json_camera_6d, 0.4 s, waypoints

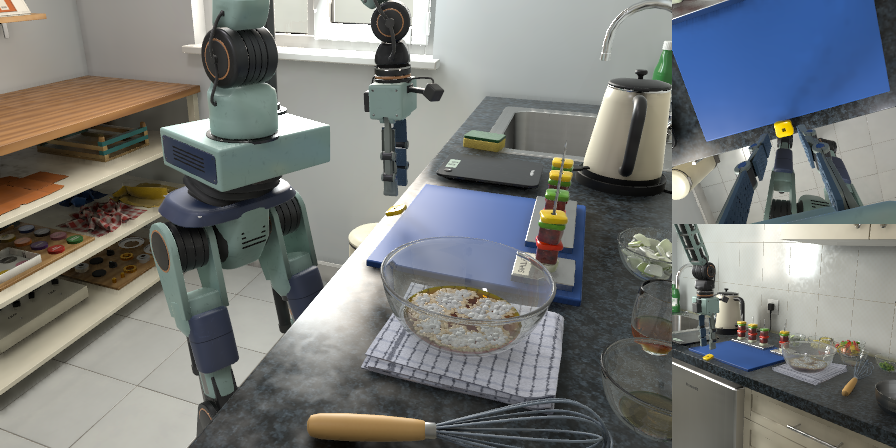R 112 -84 1088, 7 92 39, -39 38 -84, 48. Base. Camera 442, 0 -91 -41
{"arm": {"position": [0.112, -0.084, 1.088], "rotation": [0.917, 0.097, -0.386, -0.393, 0.379, -0.838], "gripper": 0.048}, "base": [0.000, 0.000, 0.000]}

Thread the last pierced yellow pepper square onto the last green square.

{"arm": {"position": [0.111, -0.043, 1.105], "rotation": [0.918, 0.098, -0.386, -0.392, 0.379, -0.838], "gripper": 0.048}, "base": [0.000, 0.000, 0.000]}
